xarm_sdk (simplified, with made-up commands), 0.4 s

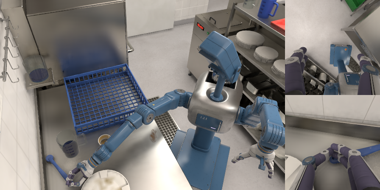R 850 -579 32, 78 -47 -43, -49 -87 7, 0, tips 0 -5 144, 12 4 146, -12 3 146. L 550 225 300, 0 0 -100, 0 -100 0, 126, tips 0 75 145, 12 -74 147, -12 -74 147. Camera 1198 -9 1218, -66 -29 -70, -40 92 0
right.set_servo_cartesian([850.2, -579.1, 31.6, 171.1, -64.4, -21.1])
right.set_gripper_position(0)
right.move_thumb(0.0, -5.0, 144.3)
right.move_index(11.5, 3.7, 146.2)
right.move_middle(-11.5, 3.3, 146.4)
left.set_servo_cartesian([549.8, 225.2, 300.2, 180.0, -0.1, 0.0])
left.set_gripper_position(850)
left.move_thumb(0.0, 75.1, 145.4)
left.move_index(11.5, -74.1, 146.5)
left.move_middle(-11.5, -74.1, 146.5)

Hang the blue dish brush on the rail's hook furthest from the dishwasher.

right.set_servo_cartesian([837.7, -573.4, 31.1, 174.3, -60.5, -22.7])
right.move_thumb(0.0, -3.1, 143.8)
right.move_index(11.5, 2.2, 145.6)
right.move_middle(-11.5, 1.5, 145.4)
left.set_servo_cartesian([549.9, 225.0, 300.2, 180.0, 0.0, 0.0])
